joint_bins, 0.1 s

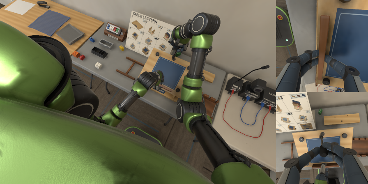R joints -27 38 98 27 -98 123, 631 88 1099, 34 0 -94, 0 -100 0, 6, tips 0 -12 143, 12 10 145, -12 13 145. L joints -16 -11 123 -3 -57 -161, 485 87 884, 23 -22 -95, 97 -2 24, 7, tips 0 12 144, 12 -12 146, -12 -12 146. Torso joints 620. Base. Camera 85 31 1603, 36 20 -91, 50 -87 0

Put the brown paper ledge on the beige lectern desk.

127 128 127 125 129 127 0 128 128 128 128 128 128 128 128 128 128 128 128 128 128 128 15 128 133 130 128 122 130 128 123 130 128 128 128 128
